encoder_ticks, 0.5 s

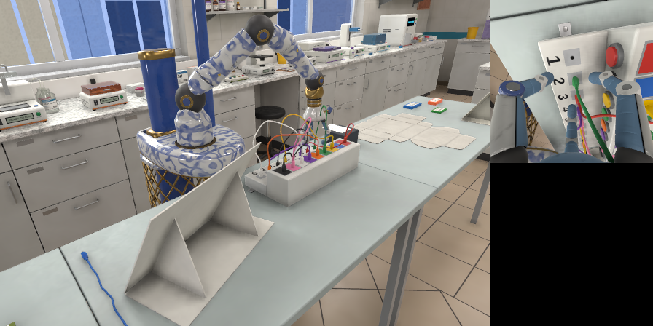R joints -43 44 29 97 -32 47 126, 292 439 94, 6 -1 -100, 79 -61 5, 67, tips 0 -39 147, 34 20 147, -39 24 147. Torso joints 583. Base. Camera 1072 -592 593, -70 58 -42, 65 76 -4
1562,2547,2382,3150,1679,2585,3478,67,0,-39,147,34,20,147,-39,24,147,583,0,0,2048

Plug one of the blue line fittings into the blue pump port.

1601,2412,2462,3080,1774,2781,3409,63,0,-40,147,34,20,147,-34,20,147,583,0,0,2048
